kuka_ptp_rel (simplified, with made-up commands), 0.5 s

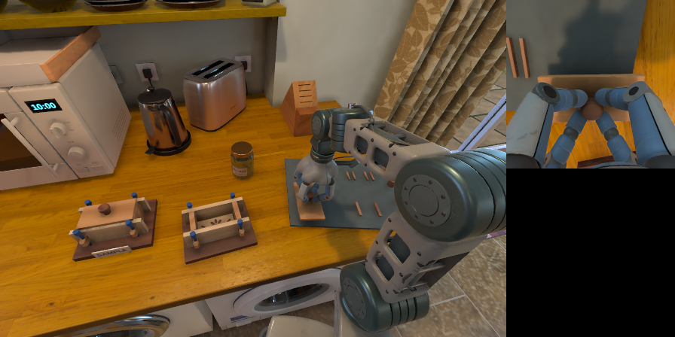R joints -3 -30 -1 115 0 66 -123, 482 179 81, 0 0 -100, -92 40 0, 23, tips 0 -19 157, 22 0 157, 0 23 157, -20 0 156. Torso joints 595. Base. Head 21 45. Camera 16 192 624, 66 25 -71, 36 -93 0

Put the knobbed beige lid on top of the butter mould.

PTP_REL {A1 -11.29, A2 1.43, A3 -4.35, A4 -3.65, A5 0.23, A6 8.17, A7 28.71}
GRIP(6.8)
SET_thumb({thumb_x 0.0, thumb_y 7.4, thumb_z -5.1})
SET_index({index_x -8.6, index_y 0.0, index_z -7.2})
SET_middle({middle_x 0.0, middle_y -10.3, middle_z -8.5})
SET_ring({ring_x 8.8, ring_y 0.0, ring_z -7.9})
